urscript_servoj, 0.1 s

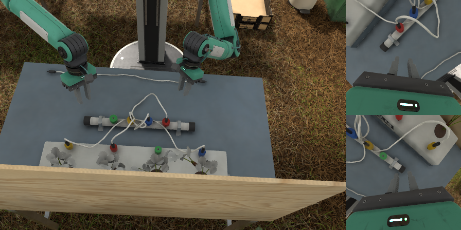R joints 99 38 -101 91 -97 72 7, 705 -198 183, 32 3 -95, 71 -67 21, 25. L joints 41 19 -26 110 36 -115 165, 614 167 137, 32 -12 -94, -78 -60 -19, 25. Torso joints 653. Base. Camera 1253 77 1122, -47 5 -88, -3 100 7
servoj([1.7340, 0.6716, -1.7546, 1.5969, -1.6901, 1.2631, 0.1138]) # right
rq_move(197) # right
servoj([0.7192, 0.3306, -0.4503, 1.9112, 0.6318, -2.0132, 2.8783]) # left
rq_move(197) # left
set_torso([0.653])
set_base([0.000, 0.000, 0.0000])

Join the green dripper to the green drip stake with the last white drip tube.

servoj([1.7711, 0.7121, -1.7969, 1.6671, -1.6669, 1.3795, 0.0262]) # right
servoj([0.8253, 0.4738, -0.6300, 1.9280, 0.8172, -2.0247, 2.9612]) # left
set_base([0.000, 0.000, -0.0003])
